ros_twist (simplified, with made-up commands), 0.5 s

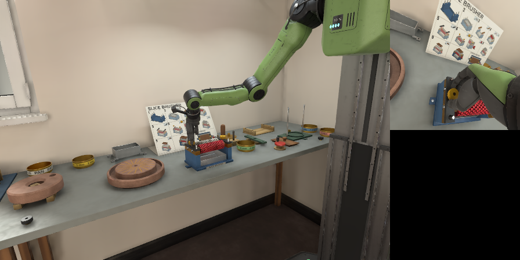R 432 -474 128, 4 12 -99, -38 -92 -12, 27, tips 14 27 124, 24 69 125, 6 69 125, -10 42 57. Base. Camera 829 452 438, -40 -88 -25, -90 42 -5

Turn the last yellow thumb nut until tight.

twist: {linear: {x: -0.004, y: -0.001, z: -0.002}, angular: {x: -0.31, y: -0.01, z: 1.77}}
gripper: {position: 0.027}
thumb: {thumb_x: 0.000, thumb_y: -0.002, thumb_z: 0.000}
index: {index_x: 0.000, index_y: -0.002, index_z: 0.000}
middle: {middle_x: 0.000, middle_y: -0.002, middle_z: 0.000}
ring: {ring_x: 0.000, ring_y: 0.000, ring_z: 0.000}
cmd_vel: {linear: {x: 0.000, y: 0.000}, angular: {z: 0.000}}
